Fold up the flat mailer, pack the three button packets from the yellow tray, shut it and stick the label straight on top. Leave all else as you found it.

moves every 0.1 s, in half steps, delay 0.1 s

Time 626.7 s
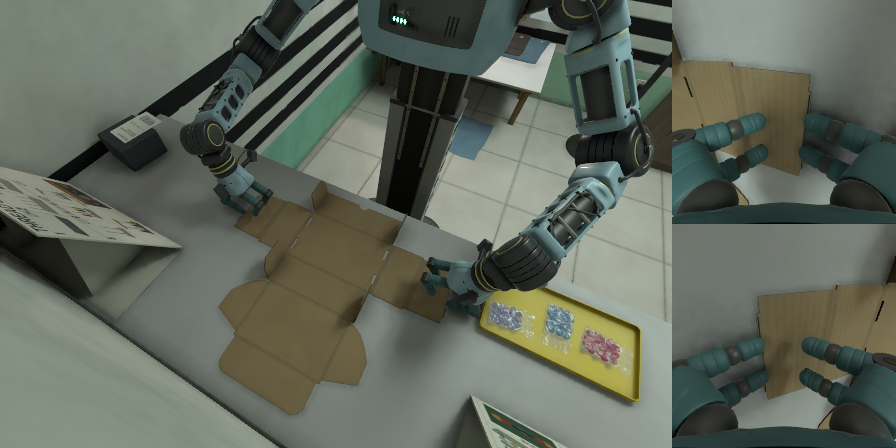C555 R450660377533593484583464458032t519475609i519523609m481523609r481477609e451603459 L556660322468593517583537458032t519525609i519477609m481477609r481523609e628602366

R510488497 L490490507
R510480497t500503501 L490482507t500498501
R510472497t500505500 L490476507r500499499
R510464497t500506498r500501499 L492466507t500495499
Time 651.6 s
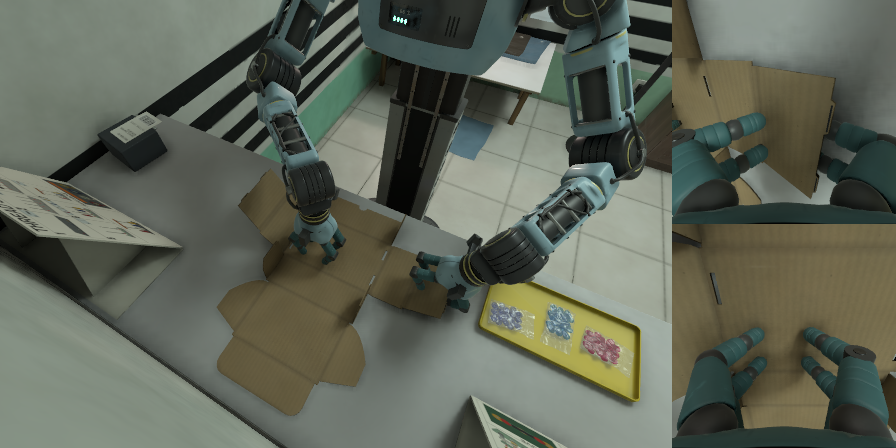C555 R490656347500600500589500455040t519472631i519528631m481528631r481472631e466597419 L549658324466593517582538457030t519523609i519476609m481476609r481523609e625603365

L471494514
L472482515
L470464516
Ri500503501 L467448518
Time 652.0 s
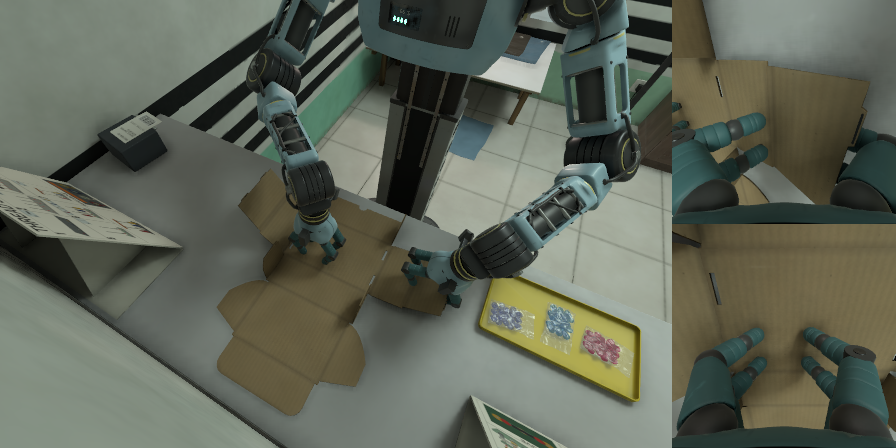C555 R490656347500600500589500455040t518472631i519528631m481528631r481472631e466597419 L545656326466593517582538457031t519523609i519476609m481476609r481523609e623604365

Rt500501500 L462438518
L453436523
Rr500499501 L446438527t500500499
L439444531503498505500
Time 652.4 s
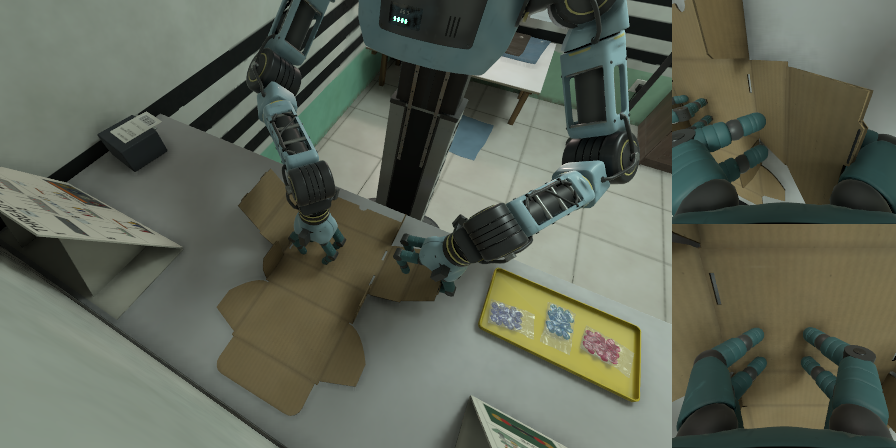C555 R490656347500600500589500455040t519472631i519528631m481528631r481472631e466597419 L540647329466593517582538457031t519523610i519476609m481476609r481524609e621603363

L438448532506498511500r500498499
L436454533510500518500t500499500
L434460534511500521500
L431468535512500523500
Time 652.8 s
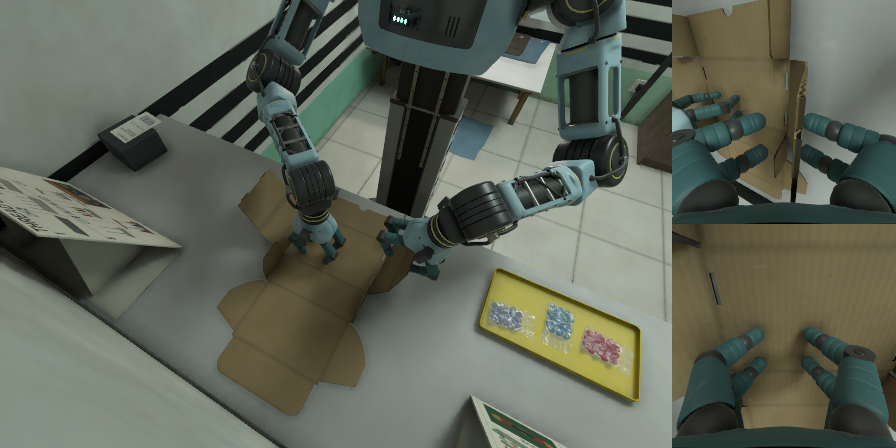C555 R490656347500600500589500455040t519472631i519528631m481528631r481472631e466597419 L531639334461590519580543458031t519523609i519476609m481476609r481523609e616604362

Rt500502500 L430476534512500523500
L431486533511500521500r500499500
L438494529509500516500
Ri500503501 L457498521
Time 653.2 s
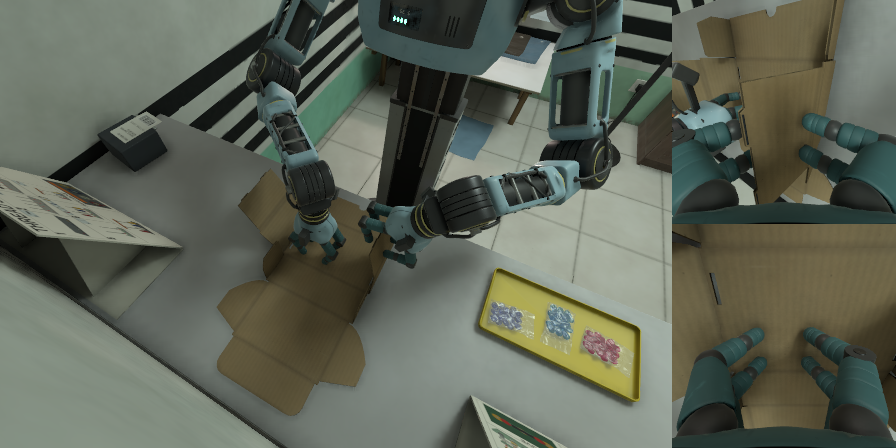C555 R490656347500600500589500455040t519472631i519528631m481528631r481472631e466597419 L520636340451584525574555461031t519523609i519476609m481476609r481523609e612606363

L478500510
L505494497499500498500
Rt500501500 L530488484496500493500
Rr500498501 L549478473493500488500
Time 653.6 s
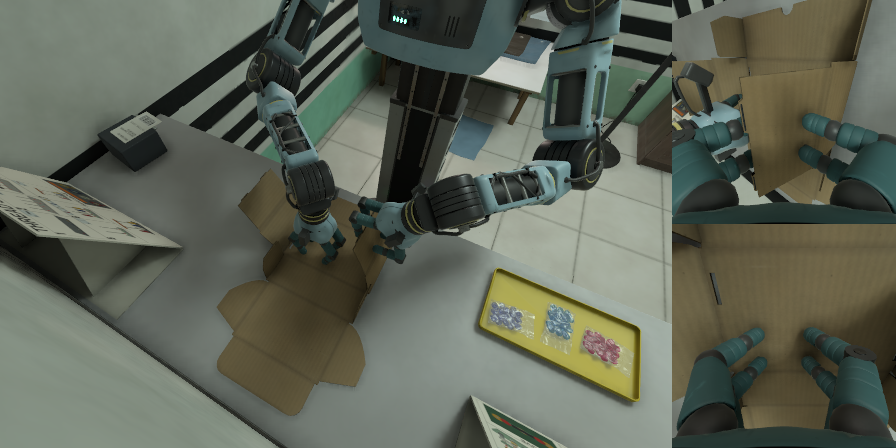C555 R490656347500600500589500455040t519472631i519528631m481528631r481472631e466597419 L517635341450582526573557462031t519523609i519476609m481476609r481523609e609607364

L562470467491500484500e526482486
L562456467489500481500
L554444470489500479500
L549440480485500476500r500501500
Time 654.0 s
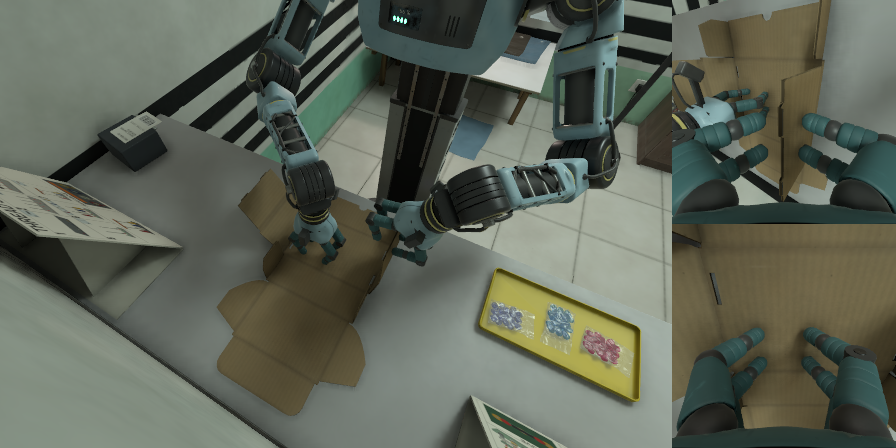C555 R490656347500600500589500455040t519472631i519528631m481528631r481472631e466597419 L526630337456587522577549460031t519523609i519476609m481476609r481522609e613604361

L545444494481498474500
L537464518473498471500
L529484541467496473500
L524502560461496474500e520490496
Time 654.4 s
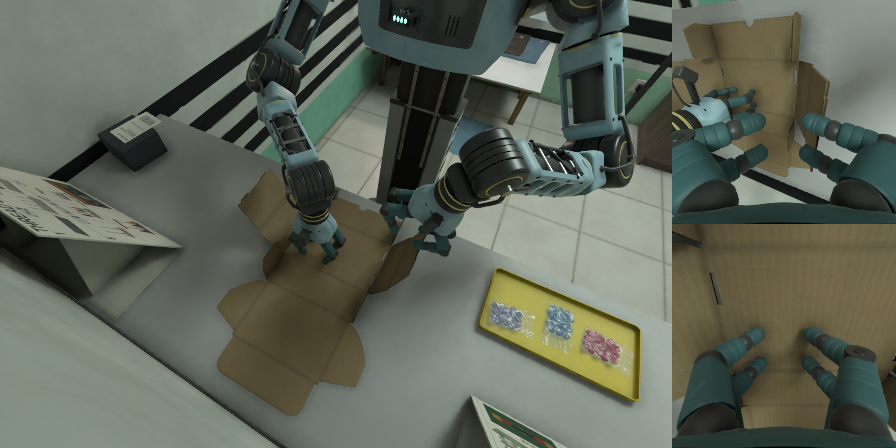C555 R490656347500600500589500455040t519472631i519528631m481528631r481472631e466597419 L533622336468594511583533456031t519523609i519476609m481476609r481523609e615600358

Rm500503501 L521510568458494477500e519488494
Rt500501501m500503502 L519520572456494478500e513492495
L514532572456494483500
L505552568458494489500
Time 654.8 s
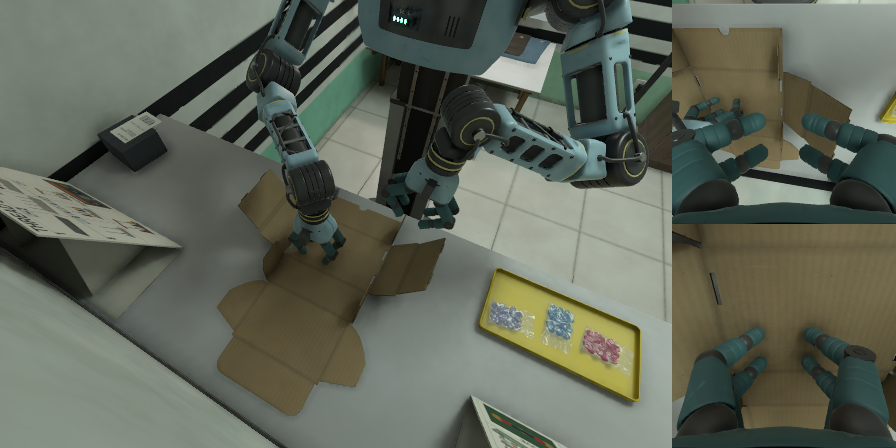C555 R490656347500600500589500455040t519472631i519528631m481528631r481472631e466597419 L537625347482597485588509453031t519523609i519476609m481476609r481523609e618599357

Ri500503501 L497572561460496497500
L489578551466498505500
Rr500497501 L487572539473500508500
Rt499500500m500503501 L490550524
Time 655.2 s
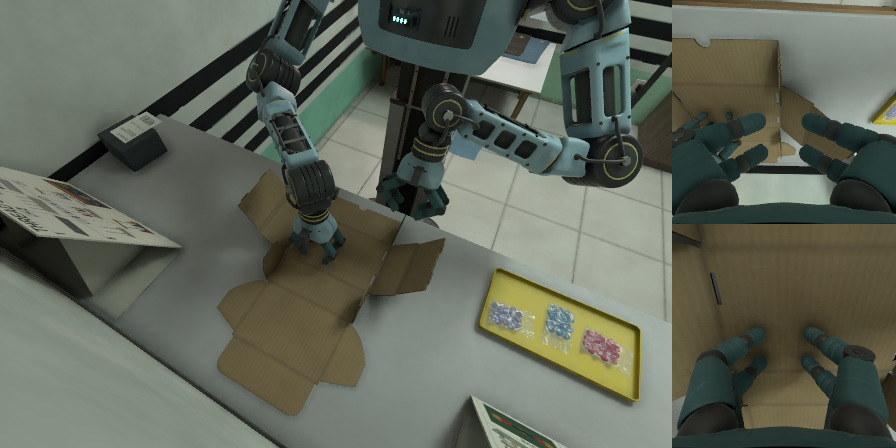C555 R490656347500600500589500455040t519472631i519528631m481528632r481472631e466597419 L537634355483593468589500454031t519523609i519476609m481476609r481523609e618602360

L495528512491502505500
L497512504
Rr500497500
hold
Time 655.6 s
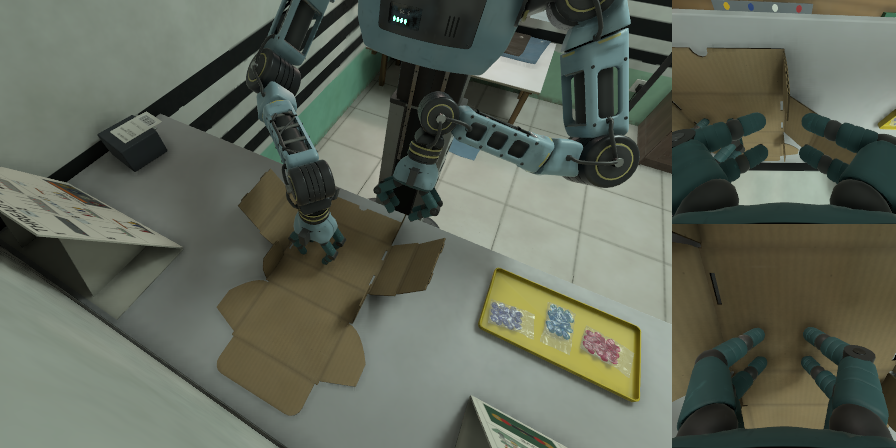C555 R490656347500600500589500455040t518472631i519528631m481528632r481472631e466597419 L536639357481591462589500454031t519523609i519476609m481476609r481523609e620604363

Rt501500500
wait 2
Rm500504501 L499512498
Rm500504500 L499522498
L499532498
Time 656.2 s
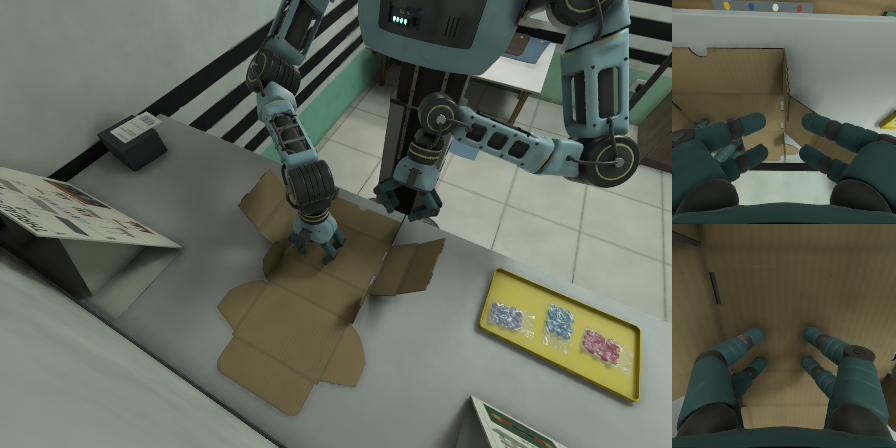C555 R490656347500600500589500455040t519472631i519528631m481528631r481472631e466597419 L536640357480591462589500454031t519523609i519476609m481476609r481523609e620604363

L498536501
Rr500498501 L498536501
R499520503 L498538501
Rm500504501 L498536501
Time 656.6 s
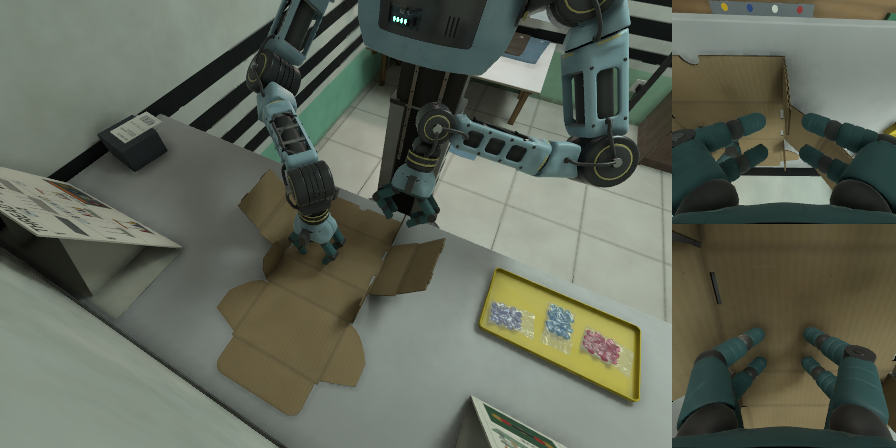C555 R490656347500600500589500455040t519472631i519528631m481528631r481472631e466597419 L536645357480591463589500454031t519523609i519476609m481476609r481523609e621604364

Rt500499500 L499536498
L499526498
L500516500
hold
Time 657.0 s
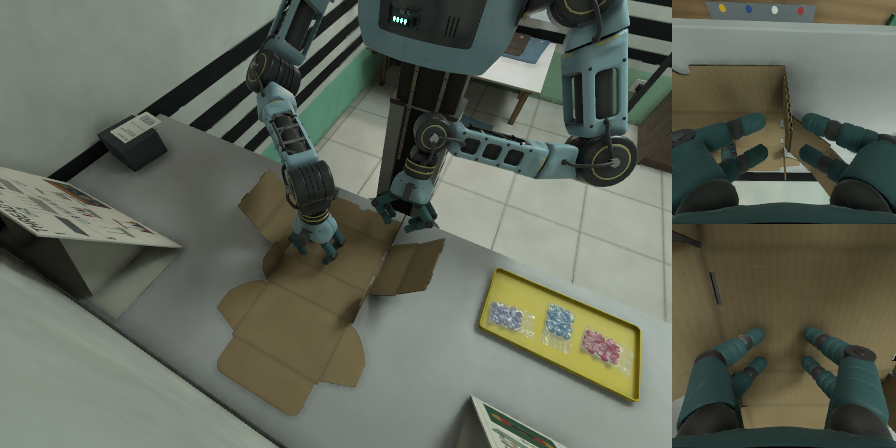C555 R490656347500600500589500455040t519472631i519528631m481528631r481472631e466597419 L536650357480591463589500454031t519523609i519476609m481476609r481523609e621605365

Rt500499501
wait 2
Lt500495500i500505500m500505500r500495500
hold
Lt500495500i500505500m500505500r500495500
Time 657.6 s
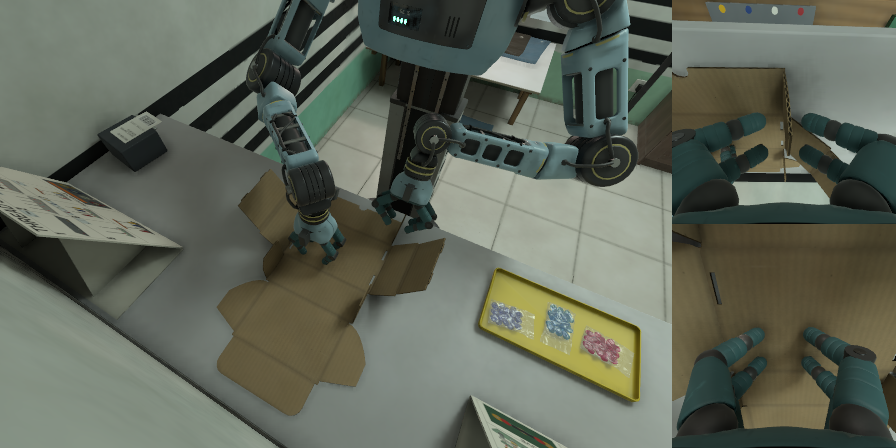C555 R490656347500600500589500455040t519472631i519528631m481528631r481472631e466597419 L536650357480591463589500454029t519522609i519477609m481477609r481523609e621605365

Lt500495500i500505500m500505500r500495500
Lt500495500i500505500m500505500r500495500
Lt500495500i500505500m500505500r500495500
Lt500495500i500505500m500505500r500495500
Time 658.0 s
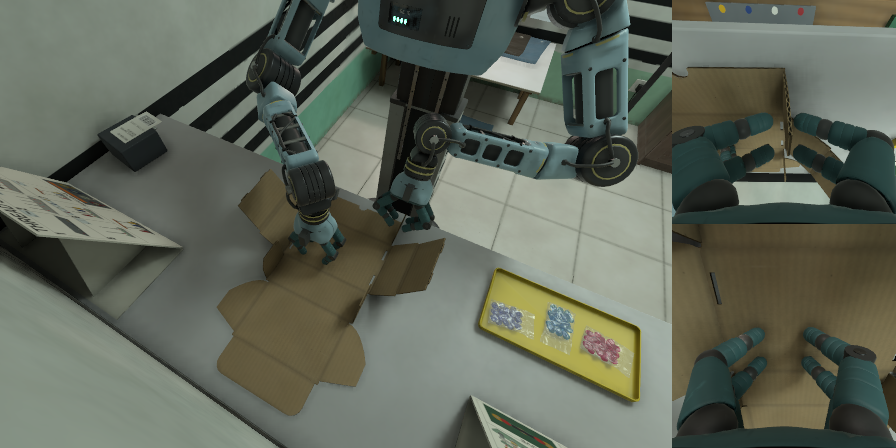C555 R490656347500600500589500455040t519472631i519528631m481528631r481472631e466597419 L536650357480591463589500454016t519515609i519484609m481484609r481516609e621605365

Lt500495500i500505500m500505500r500495500
Lt500495500i500505500m500505500r500495500
Lt500495500i500505500m500505500r500495500
Lt500495500i500505500m500505500r500495500
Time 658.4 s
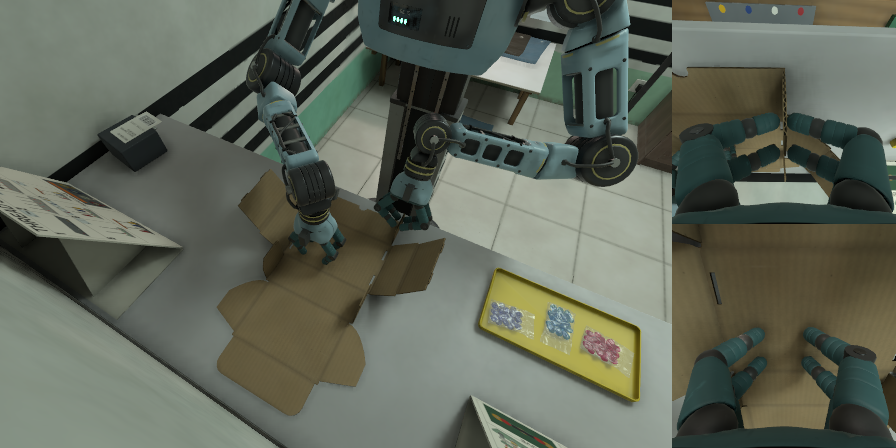C555 R490656347500600500589500455040t519472631i519528631m481528631r481472631e466597419 L536650357480591463589500454003t519508609i519490609m481490609r481510609e621605365

Lt500501500i500501500m500501500r500495500
Lt500498498i500503498m500503498r500498498
Rt500498500 Lt500494494i500509492m500509492r500492493
Rr500499501 Lt500490491i500515486m500515486r500487487
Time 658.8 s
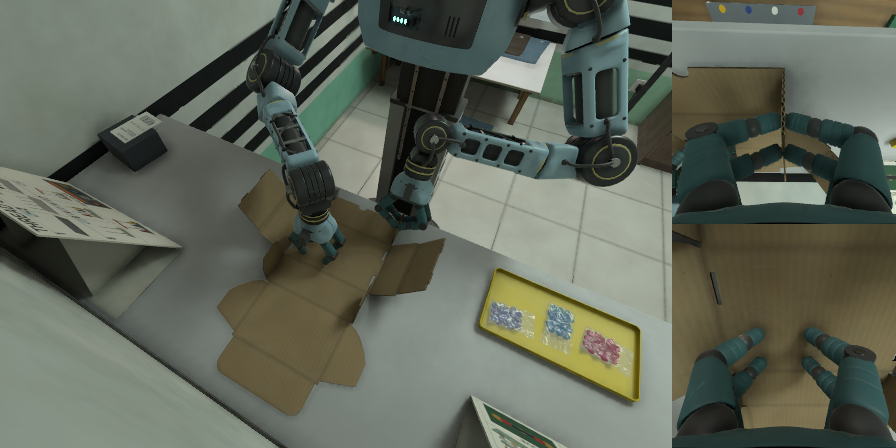C555 R490656347500600500589500455040t519472631i519528631m481528631r481472631e466597419 L536650357480591463589500454000t519507609i519491609m481492609r481507609e621605365

Lt500490491i500515486m500515486r500486487
Lt500491493i500514488m500514488
Rm500503502 Lr500487489
Rt500499501
hold
Ri500504501
hold
hold
hold
Rm500504501
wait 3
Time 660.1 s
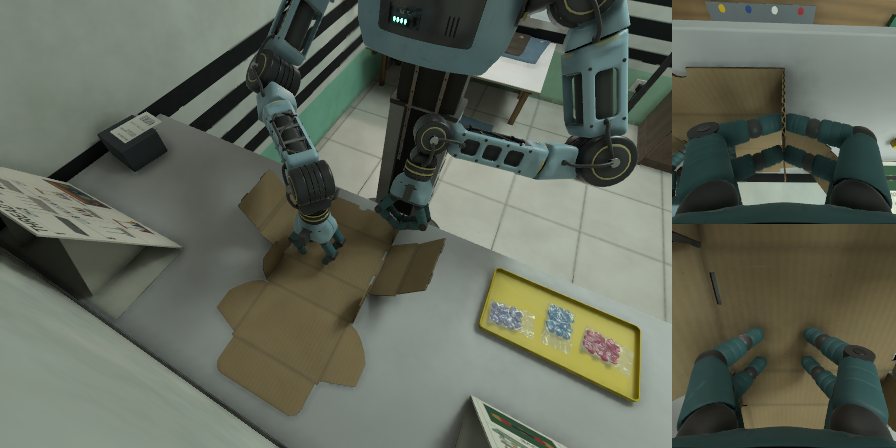C555 R490656347500600500589500455040t519472631i519528631m481528631r481472631e466597419 L536650357480591463589500454000t519506608i519493608m481493608r481506607e621605365

L496492493498498501500
Rt500499500 L489482481495498503500
Rm500504500 L482472467491500505500
L474468453489500506500
L469472444488500507500
